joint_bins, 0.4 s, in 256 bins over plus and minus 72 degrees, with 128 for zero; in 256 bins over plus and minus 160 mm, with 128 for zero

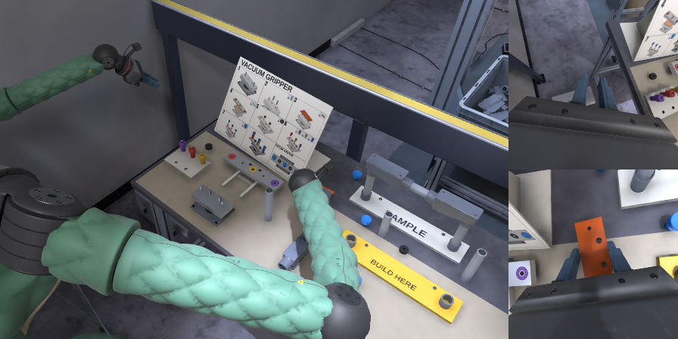R joints 51 71 -75 105 -138 49 56, 770 -520 49, 56 -6 -83, -10 -100 1, 51. L joints 40 41 -40 99 -123 59 -3, 898 220 158, 55 -45 -70, -62 -78 1, 19. Torso joints 744. Camera -143 -794 1153, 60 34 -72, 49 -87 0

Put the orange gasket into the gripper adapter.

141 136 127 138 166 122 70 95 128 128 128 128 128 128 128 45 128
